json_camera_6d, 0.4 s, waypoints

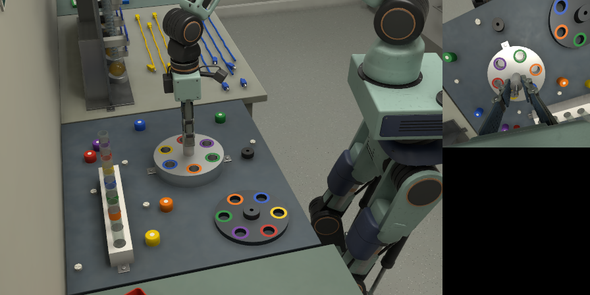R -80 -33 1315, 1 80 59, 16 59 -79, 27. Camera 853, -1 -80 -59
{"arm": {"position": [-0.080, -0.033, 1.315], "rotation": [0.987, -0.099, 0.124, 0.159, 0.586, -0.794], "gripper": 0.027}}

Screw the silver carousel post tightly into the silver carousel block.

{"arm": {"position": [-0.080, -0.032, 1.314], "rotation": [0.975, 0.129, -0.184, -0.224, 0.580, -0.783], "gripper": 0.000}}
